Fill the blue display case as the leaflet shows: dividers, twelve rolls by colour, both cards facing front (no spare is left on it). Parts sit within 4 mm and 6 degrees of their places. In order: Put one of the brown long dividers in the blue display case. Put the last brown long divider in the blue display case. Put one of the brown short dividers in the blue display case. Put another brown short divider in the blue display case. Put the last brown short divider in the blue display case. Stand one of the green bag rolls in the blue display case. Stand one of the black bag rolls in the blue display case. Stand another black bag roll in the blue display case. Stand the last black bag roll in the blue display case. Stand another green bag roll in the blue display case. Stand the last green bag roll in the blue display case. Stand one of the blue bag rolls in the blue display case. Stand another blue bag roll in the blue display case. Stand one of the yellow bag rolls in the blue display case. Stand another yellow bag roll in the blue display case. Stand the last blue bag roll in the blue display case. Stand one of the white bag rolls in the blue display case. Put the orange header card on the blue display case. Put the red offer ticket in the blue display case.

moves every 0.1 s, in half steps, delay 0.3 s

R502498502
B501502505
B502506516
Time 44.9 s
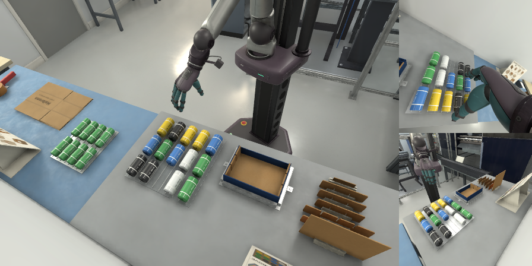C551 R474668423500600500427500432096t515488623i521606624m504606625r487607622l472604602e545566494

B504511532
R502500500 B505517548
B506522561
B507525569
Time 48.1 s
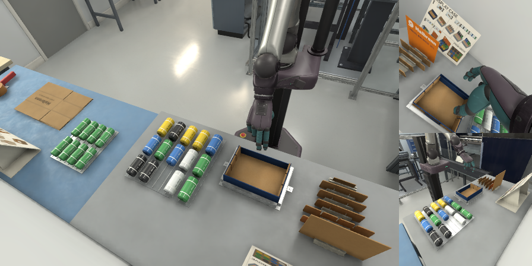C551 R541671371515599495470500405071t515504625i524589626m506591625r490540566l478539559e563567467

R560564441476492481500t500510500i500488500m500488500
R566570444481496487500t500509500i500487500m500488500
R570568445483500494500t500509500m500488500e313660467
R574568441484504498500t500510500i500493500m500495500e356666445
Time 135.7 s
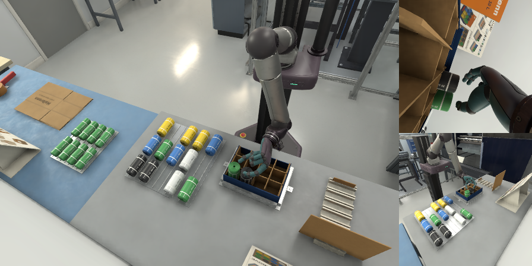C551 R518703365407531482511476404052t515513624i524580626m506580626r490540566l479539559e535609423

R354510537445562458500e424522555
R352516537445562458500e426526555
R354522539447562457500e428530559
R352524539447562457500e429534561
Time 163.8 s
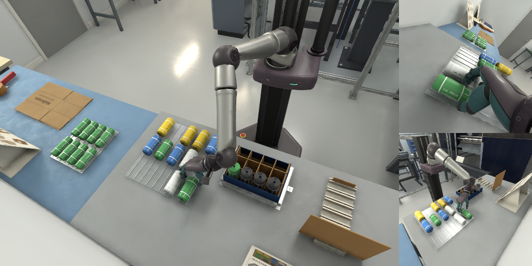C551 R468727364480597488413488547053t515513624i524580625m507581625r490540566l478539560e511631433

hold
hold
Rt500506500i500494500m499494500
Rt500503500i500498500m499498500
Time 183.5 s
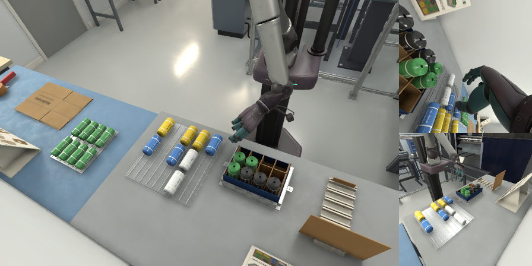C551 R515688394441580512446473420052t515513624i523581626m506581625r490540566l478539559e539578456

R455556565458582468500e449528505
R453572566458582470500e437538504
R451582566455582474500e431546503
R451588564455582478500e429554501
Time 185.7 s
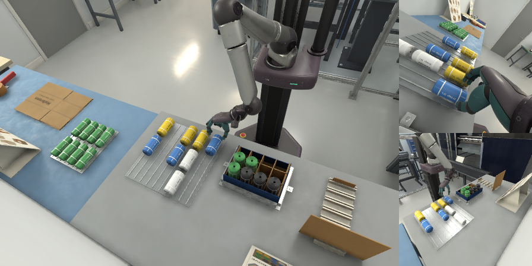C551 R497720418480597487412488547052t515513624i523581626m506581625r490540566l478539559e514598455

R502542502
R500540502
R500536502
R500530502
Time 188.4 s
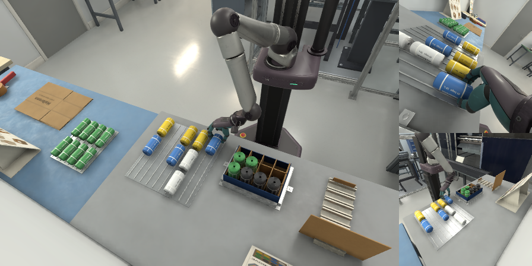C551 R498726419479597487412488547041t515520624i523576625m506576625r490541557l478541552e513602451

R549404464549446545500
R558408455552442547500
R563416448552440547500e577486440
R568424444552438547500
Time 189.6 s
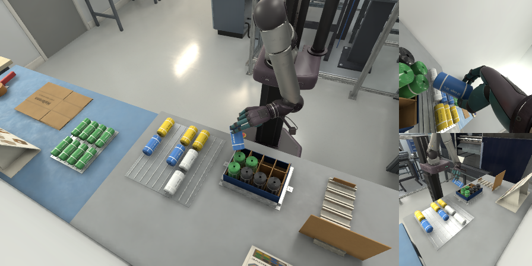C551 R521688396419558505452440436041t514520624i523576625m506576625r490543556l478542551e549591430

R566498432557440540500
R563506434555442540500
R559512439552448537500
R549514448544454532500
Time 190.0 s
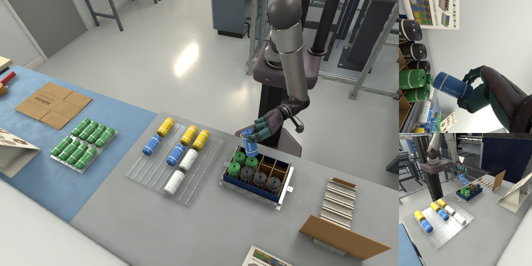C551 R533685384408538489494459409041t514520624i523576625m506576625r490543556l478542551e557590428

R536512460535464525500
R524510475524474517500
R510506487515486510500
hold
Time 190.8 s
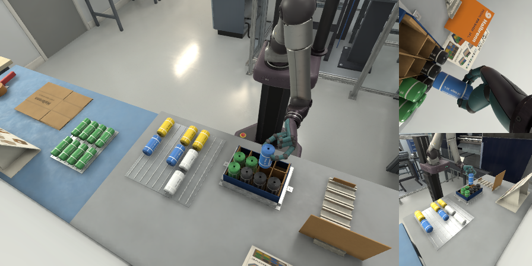C551 R545687370409521464537501407041t514520624i523576625m506576625r490543556l478542551e563588429

R500522502501500496500
R502546500501500494500
R502566500e486558450
R502576500
R500574502
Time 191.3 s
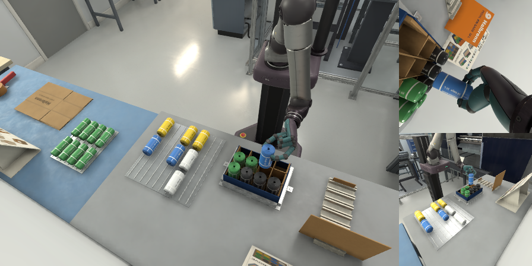C551 R545689370409522464537500407041t514520624i523576625m506576625r490543556l478542551e563590426

R500570502
R500572502
R500574502
R499566504
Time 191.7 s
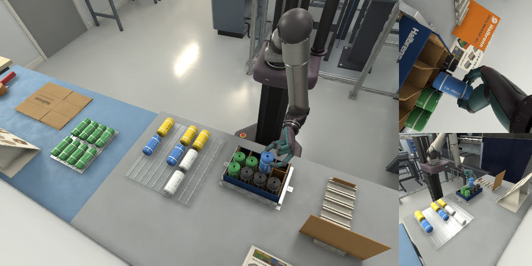C551 R545702369410523464537500407041t514520624i523576625m506576625r490543556l478542551e562602417

R497548504
R499526504
hold
R500502502
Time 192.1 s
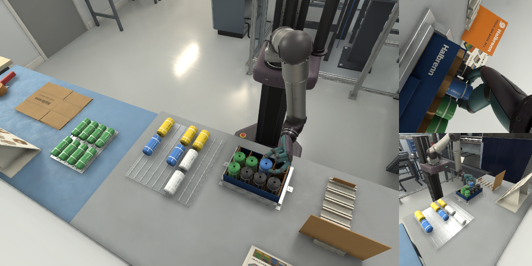C551 R545714369410523464537500407041t514520624i523576625m506576625r490543556l478542551e562614410

hold
hold
hold
hold
R497498504
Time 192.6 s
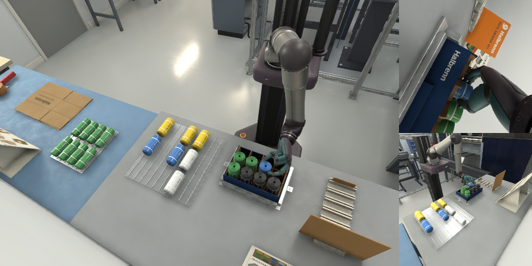C551 R545716369410523464537500407041t514520624i523576625m506576625r490543556l478542551e562615409

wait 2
Rt502517496i500491499m500491498
Rt499500500i500499500m500499500
Rt500498500i500502500m500502500
Rt500496500i500504500m500504500
Rt500493500i500506500m500506500r500499502l500499501
Ri500505500m500505500r500497503l501497503
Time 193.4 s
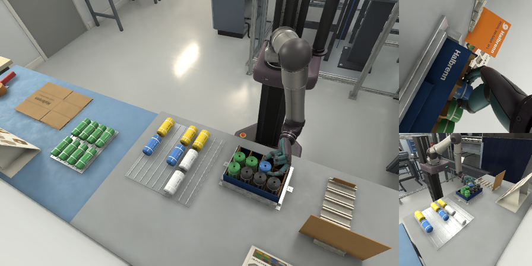C551 R545716369410523464537500407044t514518624i523576625m506577625r490543556l478542551e562615409

Rt500497500i500501500m500501500r500499505l500498504
Rt501501500i500498500m500498500r500499503l501498506
Rr499501505
Rr500499505l501500504
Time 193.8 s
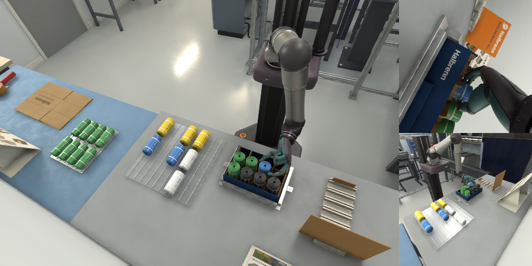C551 R545716369410523464537500407056t514512624i523582625m506582625r490541558l478540553e562615409

R498486502r500499505e491488507
R498464502l500500502
R496448503495506495500
R487442506483518488500
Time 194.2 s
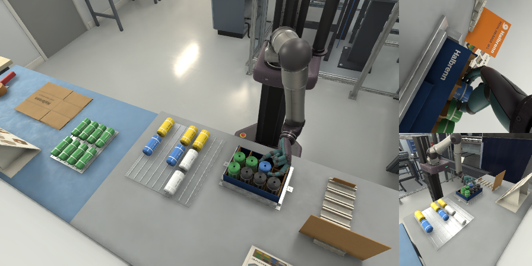C551 R545716369410523464537500407052t515513624i523580625m506580625r490541564l479539558e562615410

R468444512469534476500
R441446522456548468500
R411450533449556461500e434482530
R389458544445560460500e421486534
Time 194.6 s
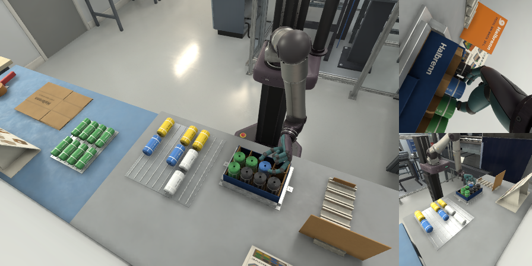C551 R544709370409525468531494405052t515513624i523580625m506580625r490540566l478539560e560608414

R374470550445562460500e412490541
R368484553445564460500e409492544
R366494555445564460500e409496550
R363504557445564460500
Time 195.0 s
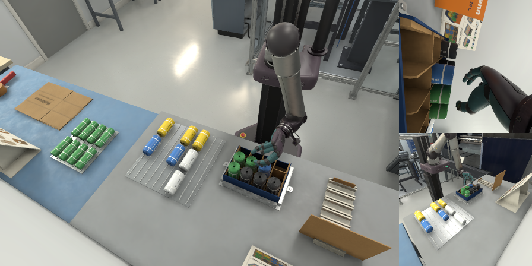C551 R529701376409540488495462408052t515513624i523580625m506580625r490540566l478539560e547605419

R363512557447564459500
R363520557447564459500
R363526557447564459500e413502575
R363530557447564459500e415506581
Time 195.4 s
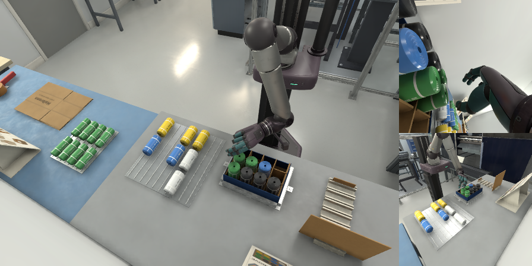C551 R507701386420560505453442434052t515513624i523580625m506580625r490540566l478539560e532604429

R363532557447564457500e418508588
R365534557447562457500e425508591
R367536557447562457500e429514593
R372536556449560457500e435520592
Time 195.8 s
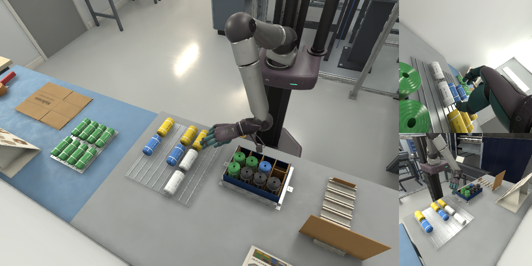C551 R484707395441580510421444477052t515513624i523580625m506580625r490540566l478539560e518605442

R385534549451556459500e442524587
R406528540456548466500e454524575
R436524528467536473500
R466524516478524483500
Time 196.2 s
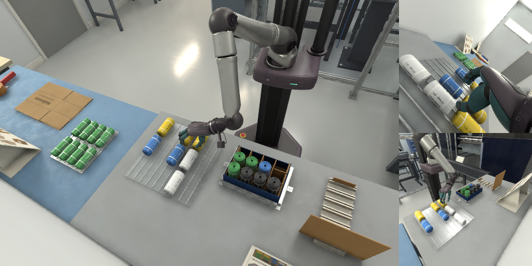C551 R462714404466594501409466523052t515513624i523580625m506580625r490540566l478539560e506607458

R487520508489512490500
hold
hold
hold
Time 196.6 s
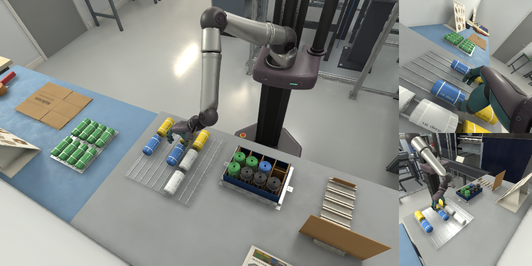C551 R452719408479597488413487547052t515513624i523580625m506580625r490540566l478539560e501611465

hold
hold
R502498500
R504498501
hold
R504498501
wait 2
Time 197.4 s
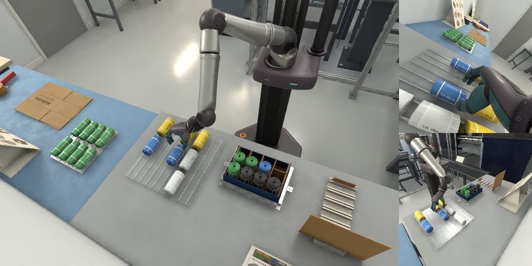C551 R452720408480597487413488548052t515513624i523580625m506580625r490540566l478539560e501611465

R502514500
R502528500
R502540500
R502538500
R502536502
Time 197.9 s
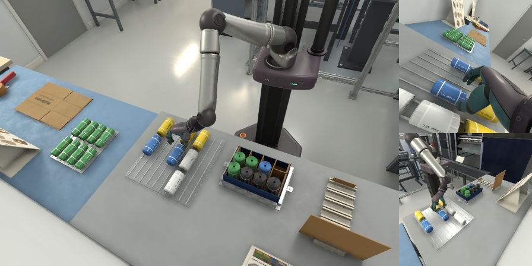C551 R452721408480597487413488548052t515513624i523580625m506580625r490540566l478539560e501613464

R502530502
R502520502
hold
hold
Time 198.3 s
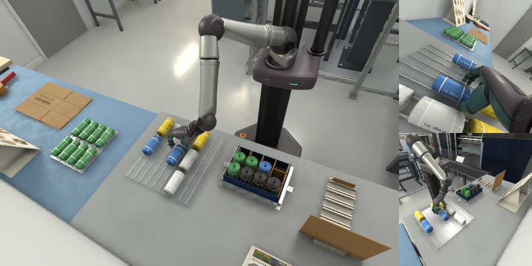C551 R452728408480597488413488548052t515513624i523580625m506580625r490540566l478539560e499617462

hold
Rt500503500i500497500m500497500
R502500500t500504500i500495500m500495500
Rt500511499i500495500m500495499r500500499l501500499
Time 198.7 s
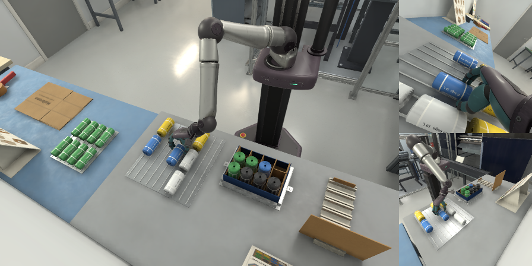C551 R452730408480597487413488548051t516514624i523580625m506580625r490540566l478539560e499618462

Rt501523495i499489498m500490497r500500497l501500497
Rt503534490i499484497m500485495
Rm500484495r500500497
Rt503533490i499482496m500482495r500500497l501500497
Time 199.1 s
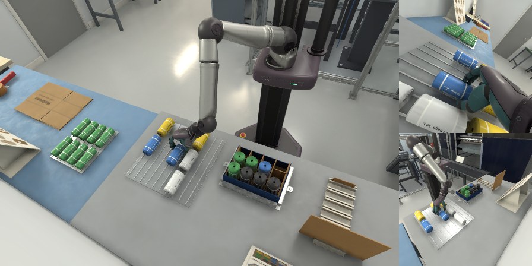C551 R452730408480597487413488548043t515519624i523577625m506577625r490540565l479539559e499618462

Ri498482496
Rr500500497
Rr500500497l500500498
hold
R502482502
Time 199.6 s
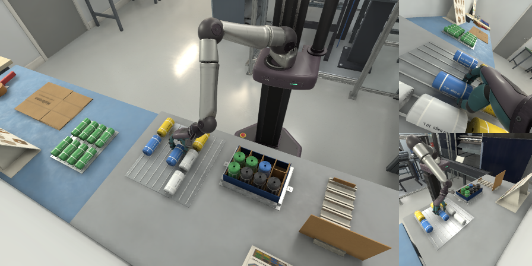C551 R452730408480597487413488548041t515520624i524575625m507576625r491540561l480539555e499618462

R502460500500500502500r499501498l500501498
R506440499505494507500
R513432496514484514500e523456497
R541424483527468526500e536450474
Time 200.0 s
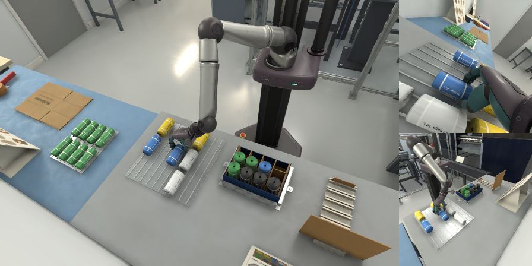C551 R452728408480597487413488548041t515519624i524575625m507576625r490540558l479539553e500616462

R571414467540454536500t504534489r500502499l500501499e553444453
R605408453547444543500e569440435
R624410446549442545500e576446427
R637418443549442543500e578456426
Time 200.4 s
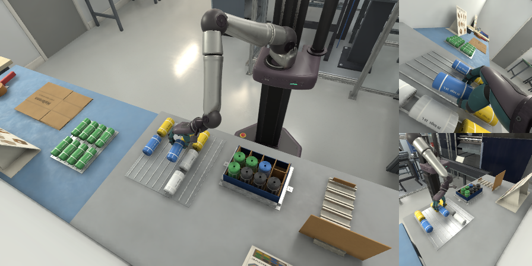C551 R457715406469595496409472531041t515519624i524575625m507576625r490541557l479540551e505608459

R641426442549442543500e578464428
R643434440549442541500
R645440441549440541500
R647446443551438541500
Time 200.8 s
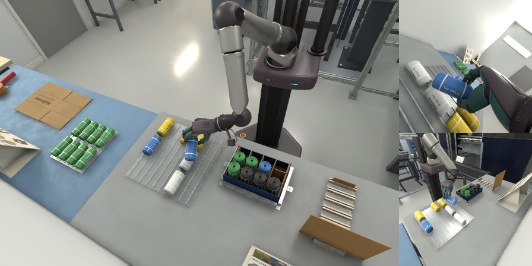C551 R478701396445583508417446488041t516519624i524575625m507575625r490542556l478541551e518599447

R649452443553438543500e584484445
R649460443553438543500e583488449
R649466443555438544500e582488456
R647474445555438542500e584486463
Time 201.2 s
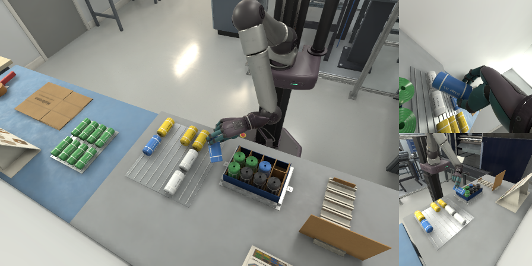C551 R502690386424565506444439444041t516519624i524575625m507575625r490542556l478541551e533595436

R646480447557438542500e581488470
R644490448557438542500e578490476
R640500450557440544500e572494477
R629510455553444541500e563498480
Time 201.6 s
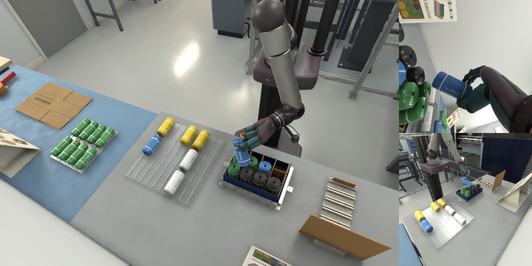C551 R527685375410543493485454412041t516519624i524575625m507575625r490542556l478541551e547593429

R612516460546450536500
R585518469536462529500
R557516479525472522500
R532510490515482512500
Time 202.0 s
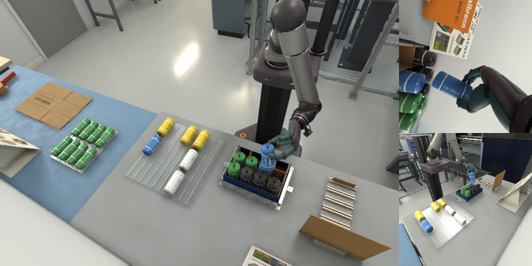C551 R549685366407526473524486404041t517519624i524575625m507575625r490542556l478541551e559592426

R512504498507492505500
hold
hold
R500498502
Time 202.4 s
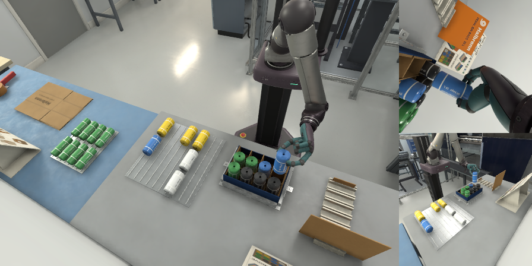C551 R557687363409520464537500407041t517519624i524575625m507575625r490542556l478541551e563592424

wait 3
R497500504
hold
hold
R497498504t501534489m499484495r500501499l500501500
hold
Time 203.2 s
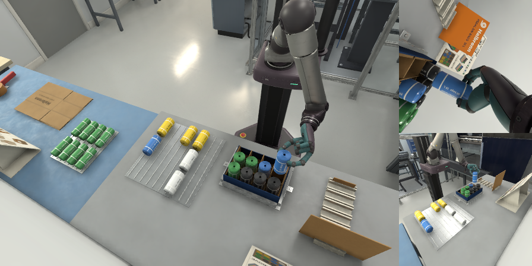C551 R557687363409520464537500407041t517519624i524575625m507575625r490542556l478541551e563592424

hold
R498522502502500500500
R498548502504500499500
R498570502
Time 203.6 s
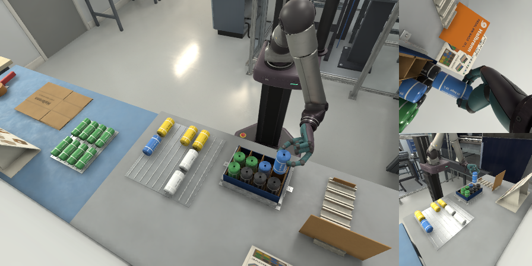C551 R557687363409520464537500407041t516519624i523575625m506575625r490543556l478542551e563592424

R500574502e496566451
R499572504
R499568504
R497572504
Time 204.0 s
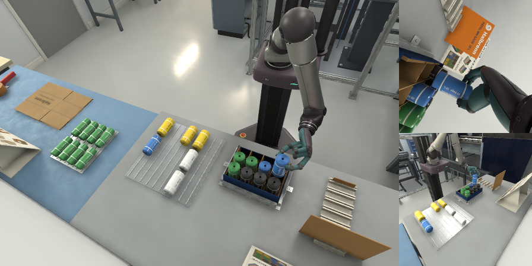C551 R557697363409522465537502407041t516519624i523575625m506575625r490543556l478542551e563600418

R500572502
R499564504500498500500
R500546502
R497526504
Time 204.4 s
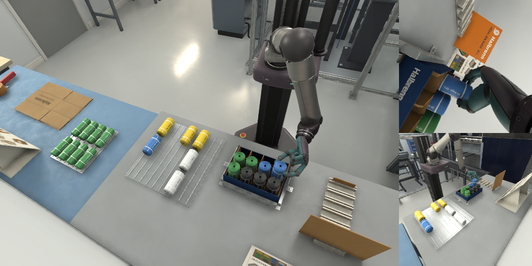C551 R557710363409522465537502407041t516519624i523575625m506575625r490543556l478542551e563612411

hold
hold
hold
Rt502526493i499487498m499488497
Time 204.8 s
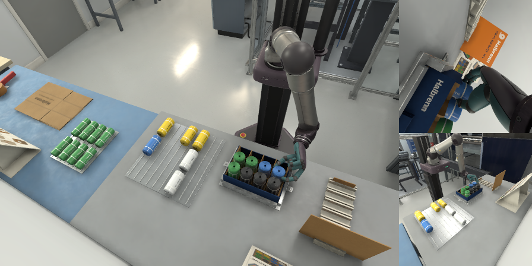C551 R557716363409522464537502407041t516519624i523575625m506575625r490543556l478542551e564617408

Rt500509498i500496499m500496499
Rt500499500i500501500m500501500
Rt500497500i500503500m500503500
Rt500495500i500505500m500505500
Rt499494500i500506500m500506500r500498504l500498504
Rt499496500i500503500m500503500l500499503
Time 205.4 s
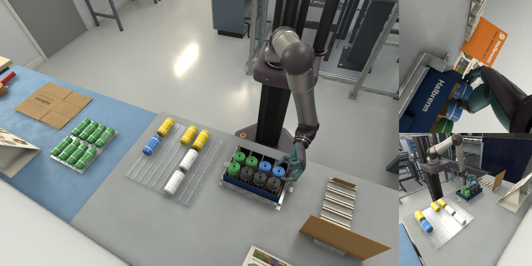C551 R557716363409522464537502407044t516517624i524577625m506577625r490543556l478542551e564617408

Rt499499500i500499500m500499500r500498507l501498506
Ri500498500r500499505
Rt500501500r500500504l500500503
R500496502r500500502l500500502
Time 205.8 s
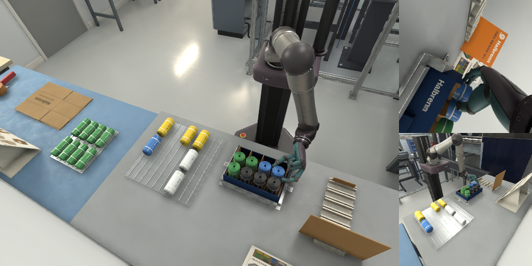C551 R557716363409522464537502407055t515512624i524582625m506582625r490541559l478541554e564617408

R500476502r500500502l500500502e493482509
R497452504498504498500r500500502e487458520
R491432505498516488500
R478424511495534473500r500500501
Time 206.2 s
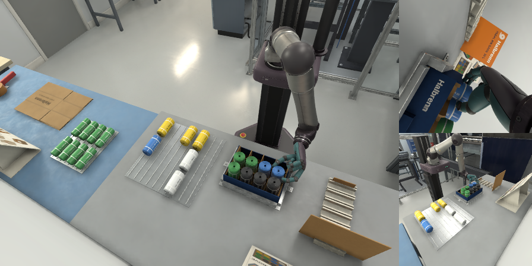C551 R557716363409522464537502407052t515513624i524580625m506580625r490541564l478540558e564617408

R454420526489550460500l501499501
R426418543480564451500
R401426562470570450500e427426579
R389438574462572453500e427438579
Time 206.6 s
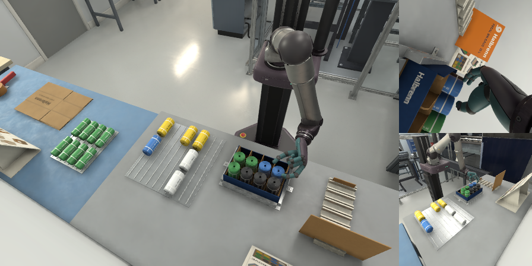C551 R555705364408529474526498404052t515513624i524580625m506580625r490541566l478540559e559605416

R384460583455572456500e430454573
R383476587453572459500e434464568
R387494592453572461500e437476562
R389506592452574463500e438484560
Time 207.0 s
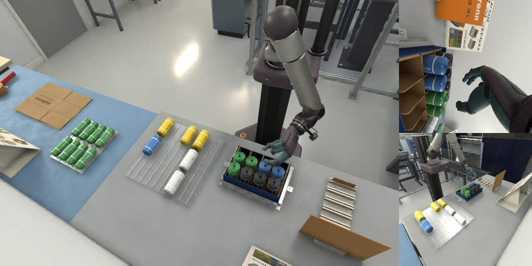C551 R539695375416554503483479404052t515513624i524580625m506580625r490540566l479539560e547593429

R391520594450574465500e436492560
R393530595450574465500e435498562
R394538597450574467500e433502564
R396544597450574467500e433504568
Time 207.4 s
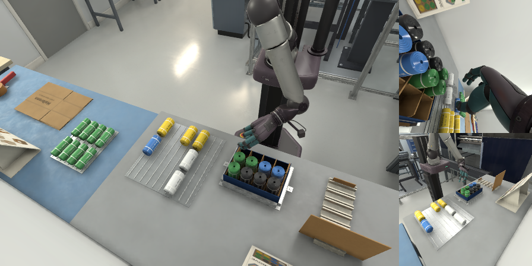C551 R521695391435575517440464429052t515513624i524580625m506580625r490540566l479539560e536590440

R396552597450574469500e432510572
R398558597450574469500e431514576
R401562594449574471500e433520578
R408560589449572475500e437524578
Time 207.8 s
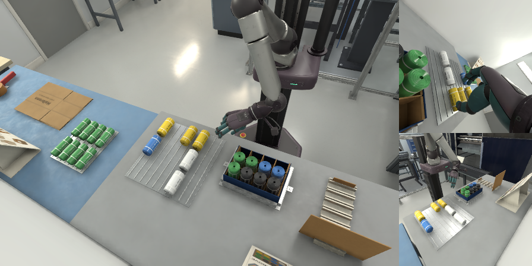C551 R503702407460590515410464474052t515513624i524580625m506580625r490540566l479539560e525590452

R426554575452564484500e447528566
R446544557459554491500e457528549
R469534534472538496500
R486528516484524500500
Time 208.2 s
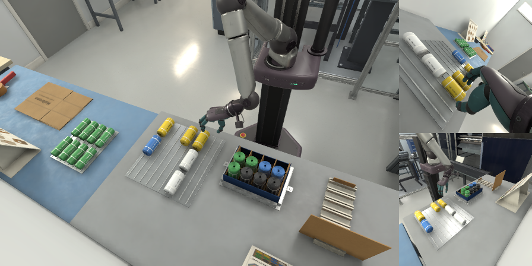C551 R487713422479598499405480524052t515513624i524580625m506580625r490540566l479539560e514594464

R495518505
hold
R502502502
hold
